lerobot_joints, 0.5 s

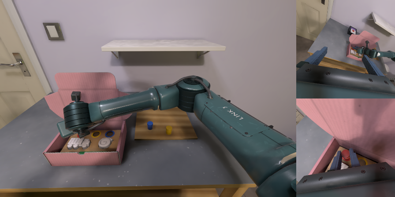R joints 91 9 -96 93 -133 70 78, 547 83 66, 67 21 -71, 30 -95 1, 24. L joints 9 77 53 121 -73 91 23, 348 366 339, 75 -40 -53, -32 -92 24, 110. Torso joints 285. Base. Head -21 31. Camera 113 -32 416, 80 -31 -51, -36 -93 0
{"right_j1.pos": 91.5, "right_j2.pos": 8.6, "right_j3.pos": -96.2, "right_j4.pos": 93.3, "right_j5.pos": -132.6, "right_j6.pos": 70.1, "right_j7.pos": 77.5, "right_grip.pos": 22, "left_j1.pos": 8.7, "left_j2.pos": 76.9, "left_j3.pos": 53.3, "left_j4.pos": 121.2, "left_j5.pos": -72.7, "left_j6.pos": 91.3, "left_j7.pos": 23.4, "left_grip.pos": 100, "t1.pos": 284.5, "forward.pos": 0.0, "left.pos": 0.0, "turn_left.pos": 0.0, "pan.pos": -21.0, "tilt.pos": 30.9}

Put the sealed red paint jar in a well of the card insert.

{"right_j1.pos": 91.0, "right_j2.pos": 8.2, "right_j3.pos": -96.4, "right_j4.pos": 93.0, "right_j5.pos": -133.1, "right_j6.pos": 69.9, "right_j7.pos": 77.8, "right_grip.pos": 19, "left_j1.pos": 8.7, "left_j2.pos": 76.9, "left_j3.pos": 53.3, "left_j4.pos": 121.2, "left_j5.pos": -72.7, "left_j6.pos": 91.2, "left_j7.pos": 23.5, "left_grip.pos": 100, "t1.pos": 284.5, "forward.pos": 0.0, "left.pos": 0.0, "turn_left.pos": 0.0, "pan.pos": -20.9, "tilt.pos": 30.9}
